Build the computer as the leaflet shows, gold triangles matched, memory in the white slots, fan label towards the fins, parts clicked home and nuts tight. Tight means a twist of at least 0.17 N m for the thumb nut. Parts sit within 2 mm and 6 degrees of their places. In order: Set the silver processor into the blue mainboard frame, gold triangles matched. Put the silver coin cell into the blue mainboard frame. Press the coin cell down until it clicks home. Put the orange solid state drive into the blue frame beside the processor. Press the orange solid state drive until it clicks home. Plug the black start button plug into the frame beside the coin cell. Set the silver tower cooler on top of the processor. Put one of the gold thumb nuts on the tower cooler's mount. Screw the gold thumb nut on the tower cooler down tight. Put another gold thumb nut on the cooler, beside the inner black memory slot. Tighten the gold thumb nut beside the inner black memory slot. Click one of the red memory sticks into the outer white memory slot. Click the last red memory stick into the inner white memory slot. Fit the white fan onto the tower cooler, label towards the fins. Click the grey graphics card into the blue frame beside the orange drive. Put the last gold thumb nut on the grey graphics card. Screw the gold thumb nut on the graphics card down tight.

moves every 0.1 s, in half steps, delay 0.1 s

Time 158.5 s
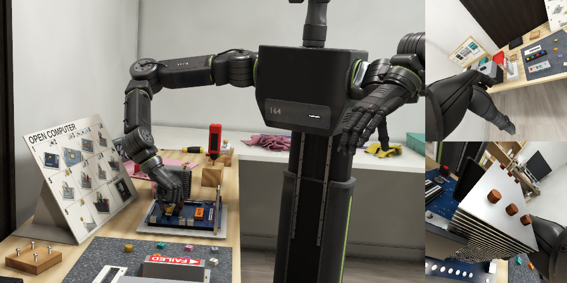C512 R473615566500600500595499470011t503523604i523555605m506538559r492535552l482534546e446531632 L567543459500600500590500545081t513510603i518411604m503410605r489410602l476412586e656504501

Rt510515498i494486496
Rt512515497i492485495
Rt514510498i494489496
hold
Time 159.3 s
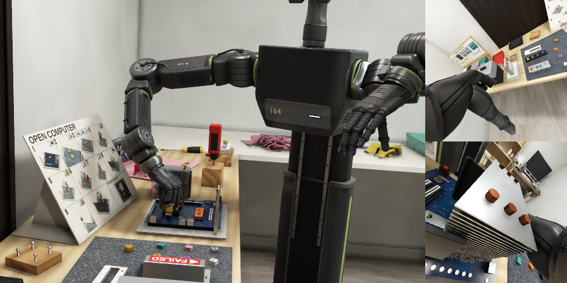C512 R473615566500600500595499470006t506526605i521550605m506538559r492535552l482534546e445531632 L567543459500600500590500545081t513510603i518411604m503410605r489410602l476412586e656504501

hold
Rt509518494
Ri500484494
Rt503499500i497502500
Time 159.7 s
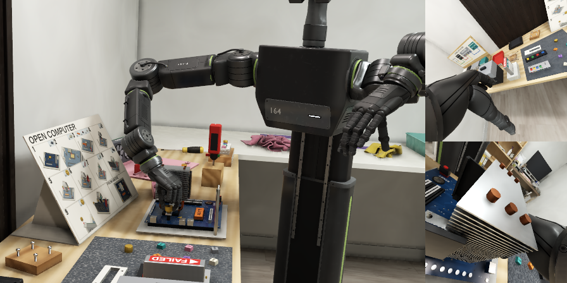C512 R473615566500600500595499470008t512524605i515552605m506538559r492535552l482534546e445531632 L567543459500600500590500545081t513510603i518411604m503410605r489410602l476412586e656504501

Rt502496500i497505500
Ri499505500
Rt495497499i504503499
Rt489501500i510499500
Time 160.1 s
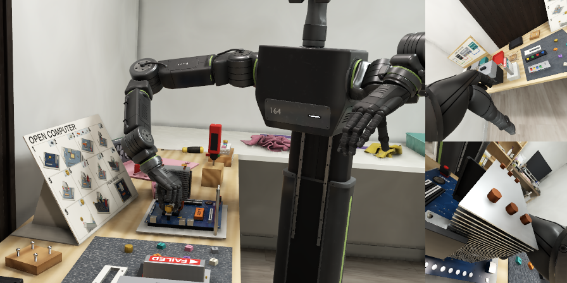C512 R473615567500600500595499470013t514522605i512556605m506538559r492535552l482534546e446531632 L567543460500600500590500545081t513510603i518411604m503410605r489410602l476412586e656504501

Rt486505500i513495500
Rt490507500i510493500
Rt498509499i502491499
Rt507513498i495487497
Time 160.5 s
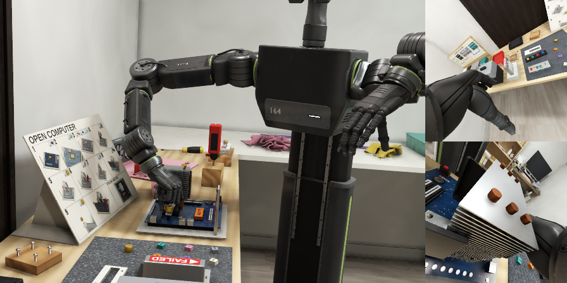C512 R473615566500600500595499470009t501524605i525553605m506538559r492535552l482534546e446531632 L567543459500600500590500545081t513510603i518411604m503410605r489410602l476412586e656504501

Rt511515497i492485495
Rt514510499i494488496
Rt513510498
Rt513511497i495488495
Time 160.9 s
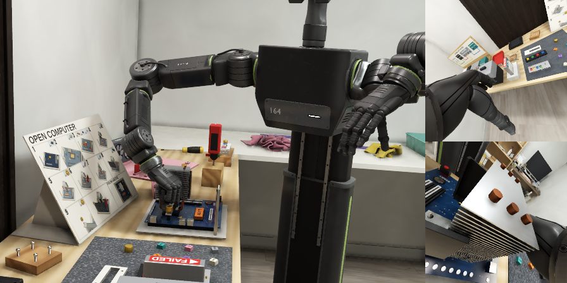C512 R473615567500600500595499470002t503528605i523549605m506538559r492535552l482534546e446531632 L567543460500600500590500545081t513510603i518411604m503410605r489410602l476412586e656504501

Rt512513496i494488494
Rt512514495i494487493
hold
Rt510517494i497485494
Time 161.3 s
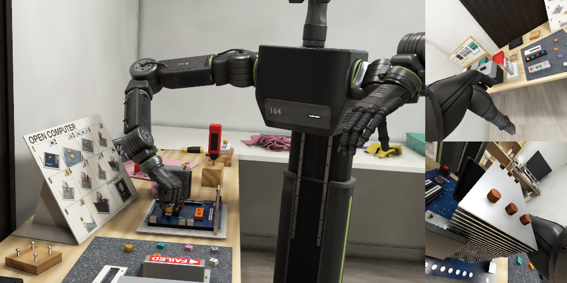C512 R473615566500600500595499470007t508525605i519551605m506538559r492535552l482534546e446531632 L567543459500600500590500545081t513510603i518411604m503410605r489410602l476412586e656504501

hold
hold
Rt502500499i497501500
Rt502496499i497504500
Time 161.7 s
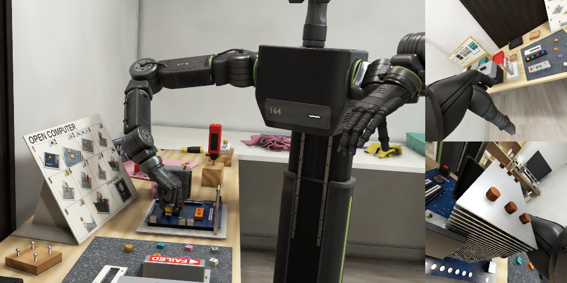C512 R473615566500600500595499470008t513525605i515553605m506538559r492535552l482534546e445531632 L567543459500600500590500545081t513510603i518411604m503410605r489410602l476412586e656504501

Ri498505500
Rt498497500i502503500
Rt491500500i508500500
Rt486503500i512496499
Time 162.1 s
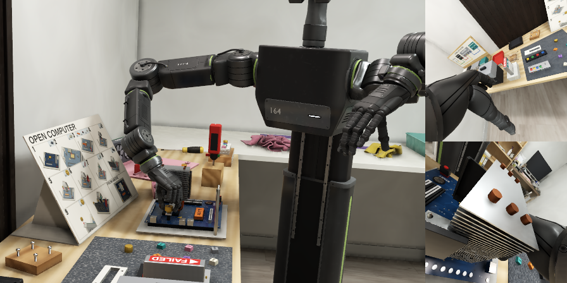C512 R473615567500600500595499470014t515521604i513557606m506538559r492535552l482534546e446531632 L567543460500600500590500545081t513510603i518411604m503410605r489410602l476412586e656504501

Rt487506500i512494500
Rt494508500i505493499
Rt504512499i498489498
Rt511515498i493485495
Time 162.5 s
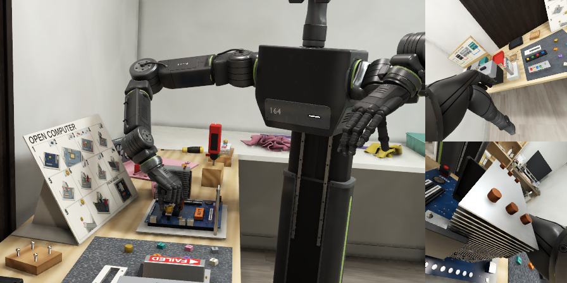C512 R473615566500600500595499470007t500525605i526552605m506538559r492535552l482534546e446531632 L567543459500600500590500545081t513510603i518411604m503410605r489410602l476412586e656504501

Rt514511499i493487496
Rt513510498
hold
hold
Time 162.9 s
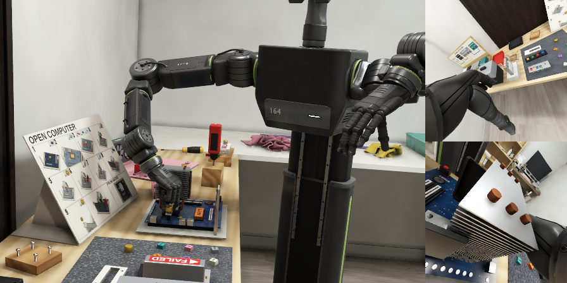C512 R473615566500600500595499470003t504528605i523549605m506538559r492535552l482534546e446531632 L567543459500600500590500545081t513510603i518411604m503410605r489410602l476412586e656504501

Rt511513496i495488494
Ri494487494
Rt511514495
Rt510515495
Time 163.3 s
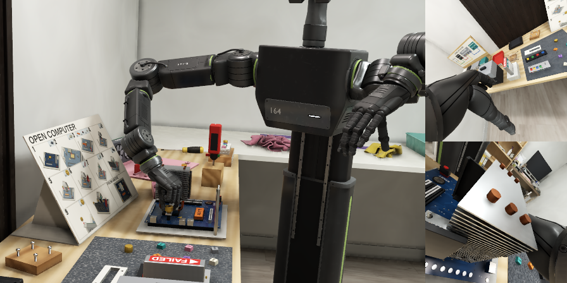C512 R473615566500600500595499470006t507526605i521551605m506538559r492535552l482534546e446531632 L567543459500600500590500545081t513510603i518411604m503410605r489410602l476412586e656504501

Ri498486494
Rt500501499i499501499
Rt498498499i499503499
Rt497496499i500505500
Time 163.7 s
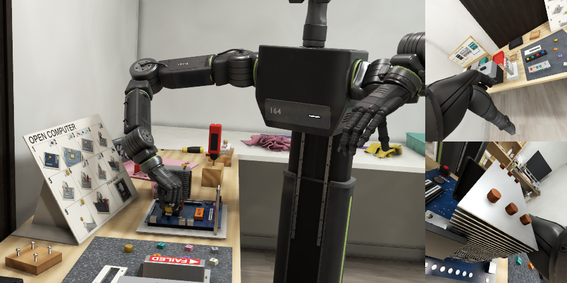C512 R473615566500600500595499470009t511524605i517553605m506538559r492535552l482534546e446531632 L567543459500600500590500545081t513510603i518411604m503410605r489410602l476412586e656504501

Rt497498500i501503500
Rt495500500i505500500
Rt492503500i507497500
Rt491505500i508495500
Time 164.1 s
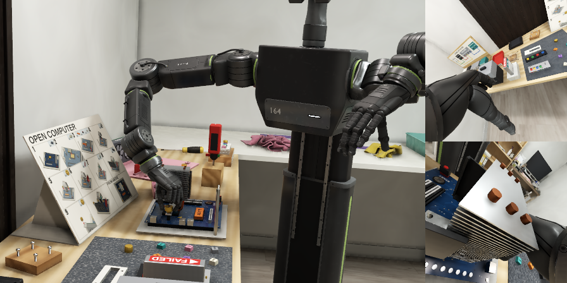C512 R473615566500600500595499470014t507521605i519557605m506538559r492535552l482534546e446531632 L567543459500600500590500545081t513510603i518411604m503410605r489410602l476412586e656504501

Rt495506500i505494500
Rt502509500i499491499
Rt510514498i494487496
Rt512515497i492485494
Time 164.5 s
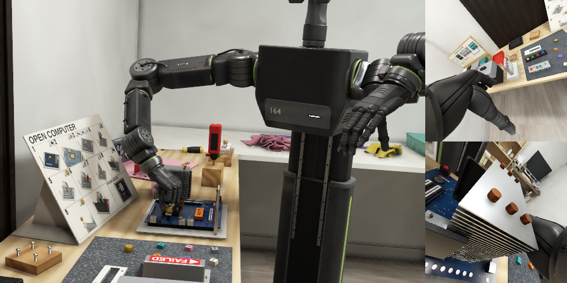C512 R473615566500600500595499470004t500527605i526550605m506538559r492535552l482534546e446531632 L567543459500600500590500545081t513510603i518411604m503410605r489410602l476412586e656504501

Rt514510498i494489495
Ri494489496
Ri495489496
hold
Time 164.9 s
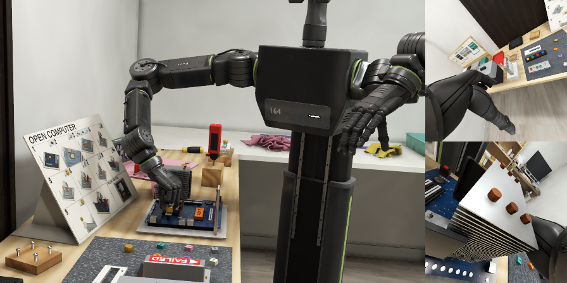C512 R473615566500600500595499470003t504528605i523549605m506538559r492535552l482534546e445531632 L567543459500600500590500545081t513510603i518411604m503410605r489410602l476412586e656504501

Rt510511498i497488496
hold
hold
Ri495488495
hold
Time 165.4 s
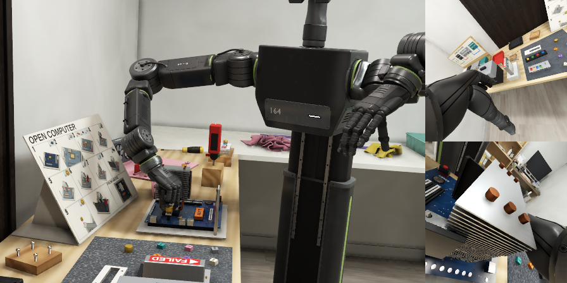C512 R473615566500600499595499470005t506527605i523550606m506538559r492535552l482534546e445531632 L567543459500600500590500545081t513510603i518411604m503410605r489410602l476412586e656504501

Rt505514497i496488495
Rt499506499i501495498
Rt494500499i505501499
Rt495498499i503503500
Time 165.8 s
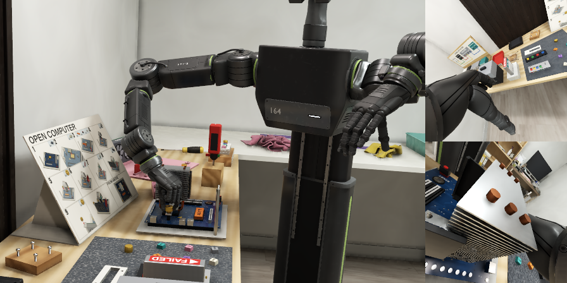C512 R473615566500600500595499470005t505527605i523550605m506538559r492535552l482534546e446531632 L567543459500600500590500545081t513510603i518411604m503410605r489410602l476412586e656504501

Rt500496499i498506500
Rt507494499i493507500
Rt511494500i489505500
Rt499500500i501500500
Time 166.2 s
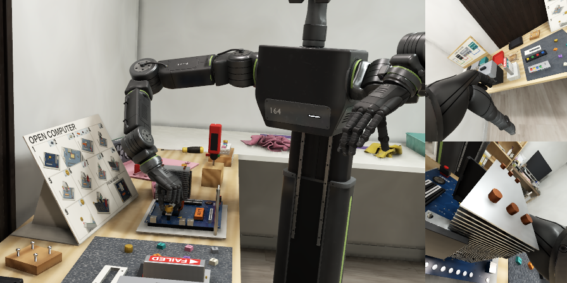C512 R473615567500600500595499470010t503524604i522555605m506538559r492535552l482534546e446531632 L567543460500600500590500545081t513510603i518411604m503410605r489410602l476412586e656504501

Rt500501500i499500500m500499501r500500501
Rt504500500i497501500m499499503r500500502l501499502
Rt507498500m499499503l500499503
Rt505506500i494501500r500499503l500499503
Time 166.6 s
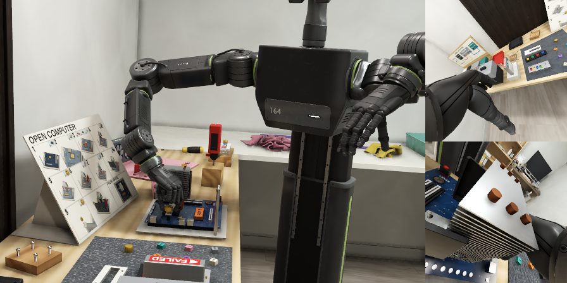C512 R473615566500600500595499470012t507522604i518557605m506537560r492535553l482534547e446531632 L567543459500600500590500545081t513510603i518411604m503410605r489410602l476412586e656504501

Rt502505500i497497500m500500501l500500502
hold
Rt501499500i500495500
Ri500495500
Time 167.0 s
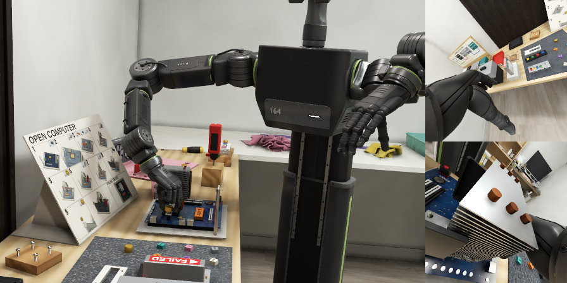C512 R473615566500600500595499470010t512524605i513556605m505537562r492534555l482533550e446531632 L567543459500600500590500545081t513510603i518411604m503410605r489410602l476412586e656504501

Rt501506499i501496499
Rt501513496i501491497m500500498r500500498l500500498
Ri501492497m500500497l501500498
Rt501509498i501495499r500500497
Ri501495499m500500497l501500498
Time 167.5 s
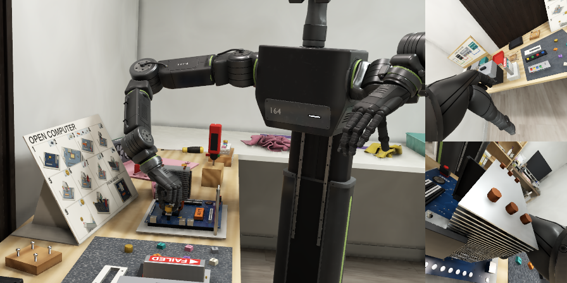C512 R473615566500600500595499470008t512525604i513554605m505537560r492534554l482533549e446531632 L567543459500600500590500545081t513510603i518411604m503410605r489410602l476412586e656504501

Rt501507499r500500498
Rm500500497r500500498l500500498
hold
hold
Rm500500499r500501498l500501499
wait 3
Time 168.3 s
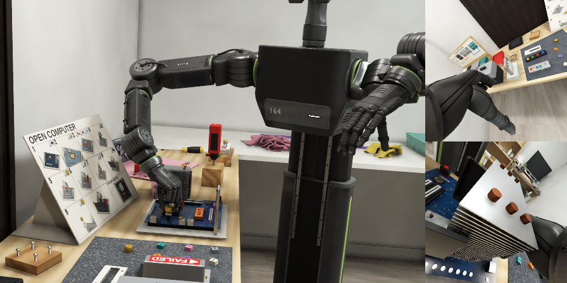C512 R473615566500600500595499470009t512524605i513555605m505537555r492534550l482534545e446531632 L567543459500600500590500545081t513510603i518411604m503410605r489410602l476412586e656504501

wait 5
Rt501512497i501488497m500500501r500500501l500500501
Rt500499500i500502500m500500502r500500502
Rt499495500i501505500l500500502
Rt495496500i505504500m500500502r500500502
Rt490500500i509500500m500500502l500500502
Rt487505500i512495500m500500502r500500502
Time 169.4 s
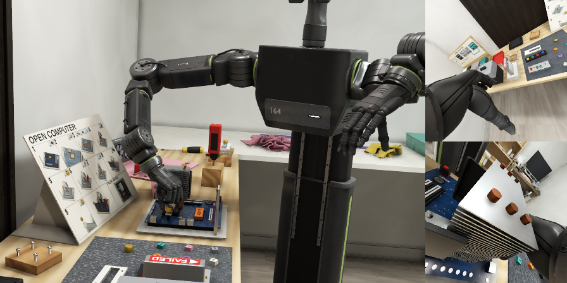C512 R473615566500600500595499470014t509521605i516558605m505537558r492534552l482534547e446531632 L567543459500600500590500545081t513510603i518411604m503410605r489410602l476412586e656504501

Rt489507500i510494500m500500502
Rt498509499i504492499l501500501
Rt507513499i496488497m500500501r500500501
Rt513515498i492485495m500500501
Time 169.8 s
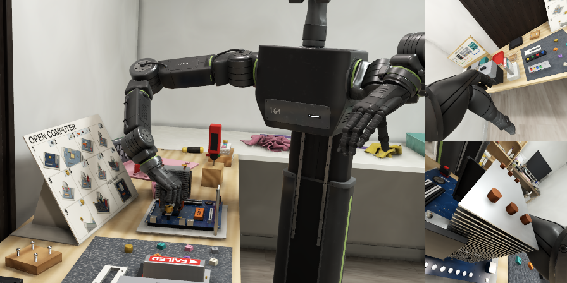C512 R473615566500600500595499470003t499529605i527551605m505537560r492534553l482534548e446531632 L567543459500600500590500545081t513510603i518411604m503410605r489410602l476412586e656504501

Rt514509500i493489497
Rt513509499l500500501
Rt513509498i494490496r500499501
Rt513511497i494489495m500500501
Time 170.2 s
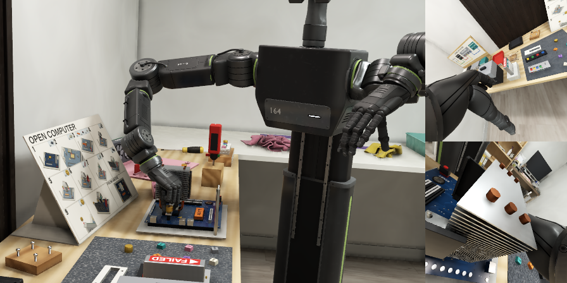C512 R473615566500600500595499470002t503529605i523549606m505537561r492534554l482534549e445531632 L567543459500600500590500545081t513510603i518411604m503410605r489410602l476412586e656504501

Rt513512496r500500501
Rt513514495i495488494
Ri495487494
Rt512516494
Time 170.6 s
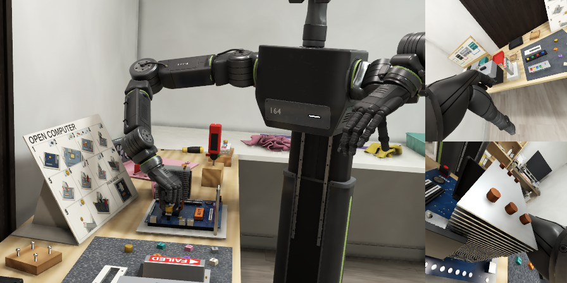C512 R473615566500600500595499470006t506526605i519552605m505537561r492534555l482534550e445531632 L567543459500600500590500545081t513510603i518411604m503410605r489410602l476412586e656504501

hold
Rt504499500i497502500
Rt503497500i498504500
Rt502495500i499506500
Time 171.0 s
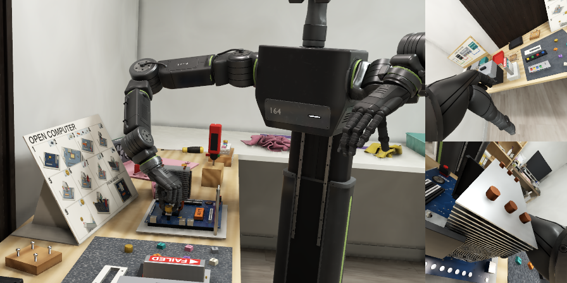C512 R473615566500600500595499470009t512524605i513555605m505537561r492534555l482534550e445531632 L567543459500600500590500545081t513510603i518411604m503410605r489410602l476412586e656504501

Rt499497500i502504500
Rt492499500i508501500
Rt486504500i512496500
Rt486507499i513493500
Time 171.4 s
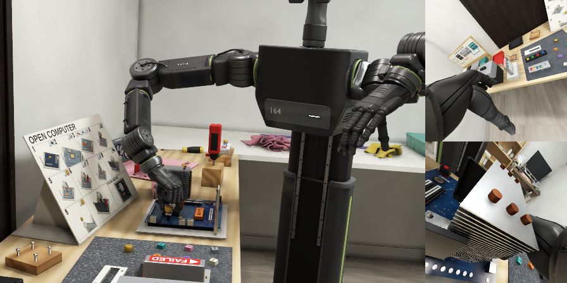C512 R473615567500600500595499470015t508520605i518559605m505537562r492534555l482534550e446531632 L567543459500600500590500545081t513510603i518411604m503410605r489410602l476412586e656504501

Rt493509499i507492499
Rt503511499i499490498
Rt511514499i493486496
Rt513514498i492485495
